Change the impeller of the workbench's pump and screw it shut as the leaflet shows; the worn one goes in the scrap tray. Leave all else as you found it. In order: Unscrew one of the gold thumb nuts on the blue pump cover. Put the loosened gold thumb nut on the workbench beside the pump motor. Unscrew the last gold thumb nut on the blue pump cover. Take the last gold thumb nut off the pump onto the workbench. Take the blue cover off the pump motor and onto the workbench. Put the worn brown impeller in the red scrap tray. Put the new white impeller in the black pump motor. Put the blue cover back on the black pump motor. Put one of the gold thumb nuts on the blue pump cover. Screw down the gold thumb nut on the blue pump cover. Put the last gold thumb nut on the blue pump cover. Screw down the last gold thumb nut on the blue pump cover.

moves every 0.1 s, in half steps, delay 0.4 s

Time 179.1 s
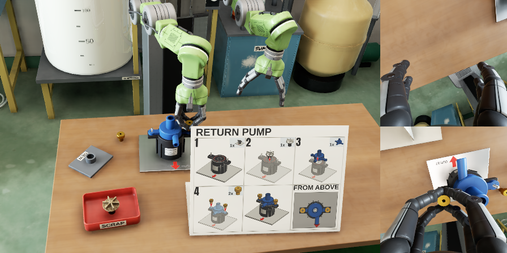C541 R511711498500600500400500505001t518492646i518508646m482508646r482492646e484660569 L572712539491599494404492526126t518574647i518426647m482426647r482574647e564674615

R500498503500380500500t500501500i500499500
R500500503500380500500
R498498501500380500500m500499500
R498498501500380500500
R500498503500380500500
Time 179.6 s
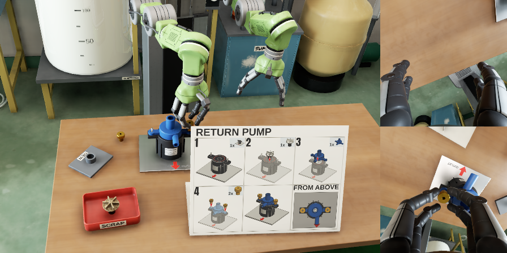C541 R511709498500600500428500431012t519486647i518514646m482514646r482486646e484663568 L572712539491599494404492526126t518574647i518426647m482426647r482574647e564674615

R500500503500380500500e502506496
R500500503500380500500e500498497
R500498503500380500500e502498496
R500498503500380500500e502500496
R498498501500380500500e500498497
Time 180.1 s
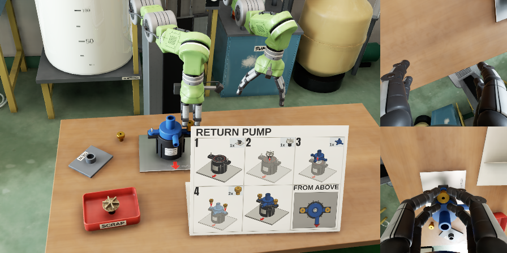C541 R511709498500600500520500402011t519487646i518514647m482514646r482486646e484667567 L572712539491599494404492526126t518574647i518426647m482426647r482574647e564674615

R498498501500380500500e500498497
R500500503500380500500e500500497
R500500503500380500500
R500498503500380500500e502504496
R500498503500380500500e500498497
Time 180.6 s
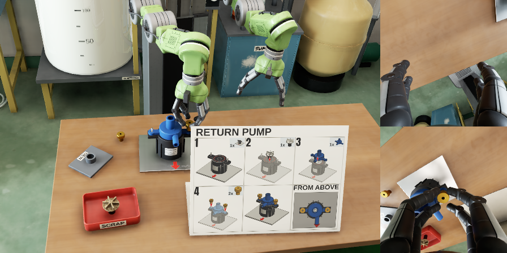C541 R511709497500600500597500476011t519487646i518514647m482513646r482486646e484667567 L572712539491599494404492526126t518574647i518426647m482426647r482574647e564674615

R500498503498380501500e500494500 Le500502497
R500498503498380501500e502498499
R500498503500380500500e502502496
R500502503500380500500e502506496
R500508503500380500500e499506498
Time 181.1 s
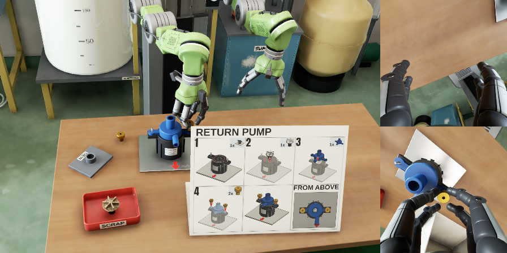C541 R511709497500600500555500583011t519487646i518514647m482513646r482486646e484667567 L572712539491599494404492526126t518574647i518426647m482426647r482574647e564674615

R500512503500378500500e499510498
R498510504500378500500
R500504503499408498500
R500500503499454498500
hold
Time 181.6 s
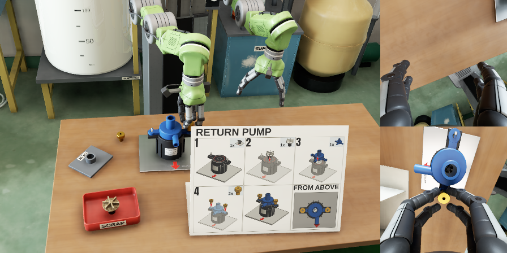C541 R512710498500600500459500591011t519487646i518514647m482513646r482486646e484668567 L572712539491599494404492526126t518574647i518426647m482426647r482574647e564674615

hold
Ri500501500
hold
Rt500502500i500498500m500498500r500502500
Rt500505500i500496500m500496500r500504500
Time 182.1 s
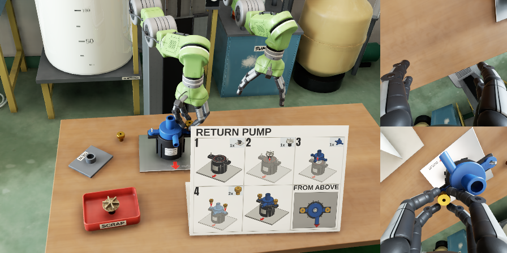C541 R512711498500600500412500547010t519487646i518513646m482513646r482486646e484671567 L572712539491599494404492526126t518574647i518426647m482426647r482574647e564674615

Rm500496500r500504500
Rt500505500i500495500m500495500r500505500
R498498501500508500500t500499500i500501500m500495500r500505500
R500498503500550500500m500495500r500505500
R500498503500594500500t500498500m500495500r500505500
R500498503500616500500t500506498i500493497m500495497r500505497
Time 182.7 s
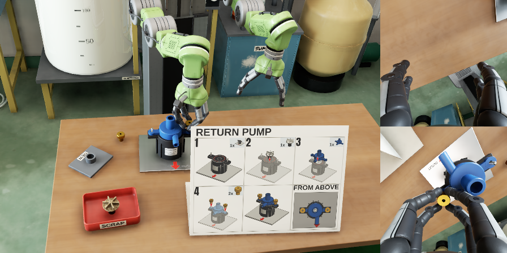C541 R511711498500600500412500548002t519491647i518510647m482510647r482490646e484671567 L572712539491599494404492526126t518574647i518426647m482426647r482574647e564674615

R500498500500620500500t500511496i500486495m500489494r500510494
R500498500500620500500t500514494i500482492m500484491r500515491e500482500
R498496501500620500500t500510495r500514493
R498496501500620500500
R500496503500620500500
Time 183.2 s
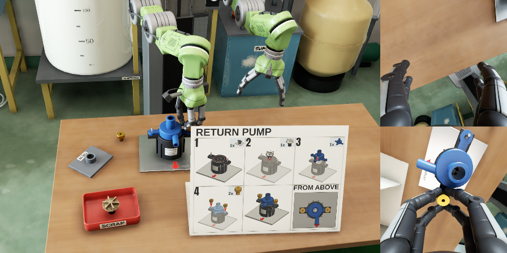C541 R511712498500600500463500593001t519492646i518508646m482507647r482494646e484668568 L572712539491599494404492526126t518574647i518426647m482426647r482574647e564674615

R500496503498620501500e500486500
R498496501498620501500t499509496e502496499
R498496501500620500500e502498496
R500496503499622498500e502498496
R500496503499620498500e500500497
